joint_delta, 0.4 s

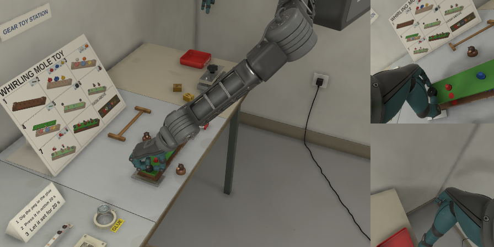R joints 82 17 -91 91 -125 88 -57, 560 25 200, -1 32 -95, 74 -64 -22, 72, tips 15 -12 123, 16 105 124, 6 44 75, -10 40 66. L joints 92 120 -135 77 -36 16 123, 151 793 24, 1 1 -100, -87 -49 -1, 16, tips 19 -25 107, 17 -68 107, 6 -44 65, -10 -41 57. Torso joints 385. Base. Camera -514 1403 862, 52 -61 -59, -75 -66 1

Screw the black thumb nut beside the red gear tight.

R500500500500500500500499t500500500i500500500m500500500r500500500 L175405621591656268714501t499501499i500500500m500500508r500501507 B500500500
